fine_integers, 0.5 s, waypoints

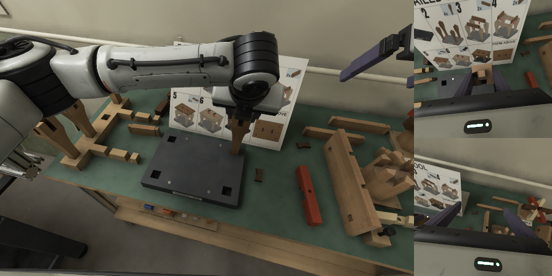R 513 -361 311, 57 -7 -82, -13 -99 0, 128. L 508 -79 192, 49 -10 -86, -21 -98 0, 48. Base. Head 2 52. Camera 145 2 553, 62 2 -79, 3 -100 0
51293,-36146,31149,29540,-1953,9316,12800,50769,-7947,19217,29669,-3095,7988,4790,0,0,0,333,9055

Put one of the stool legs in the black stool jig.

51292,-36120,31172,29540,-1952,9316,12800,50753,-7949,18040,29659,-3095,8024,3783,1,-1,-3,336,9055
